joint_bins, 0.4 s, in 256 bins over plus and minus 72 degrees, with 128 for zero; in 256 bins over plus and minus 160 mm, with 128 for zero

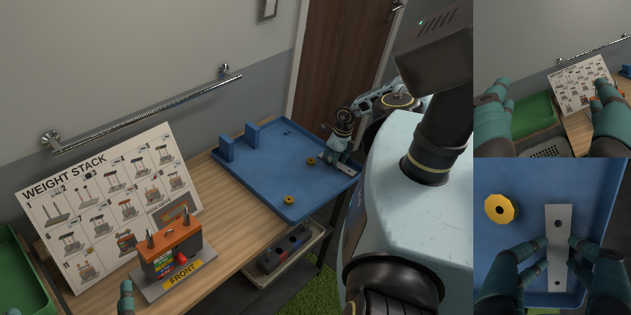R joints 75 117 -123 103 -94 43 -78, 159 -572 20, 0 0 -100, -45 -89 0, 25, tips 18 -13 130, 19 29 131, -19 29 131, -19 -13 130. L joints 4 20 45 129 -89 83 -142, 443 320 417, 77 -63 -7, -62 -72 -32, 112, tips 19 66 131, 19 -66 131, -19 -66 131, -19 66 131. Torso joints 683. Base. Camera 190 451 871, 24 -71 -66, -94 -34 3

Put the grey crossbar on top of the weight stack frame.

127 141 144 139 129 144 125 23 129 128 128 128 128 128 128 128 128 128 128 128 128 128 128 128 128 128 128 255 128 128 128 128 128 128 128 128 128 128 128 128 129 128 128 128
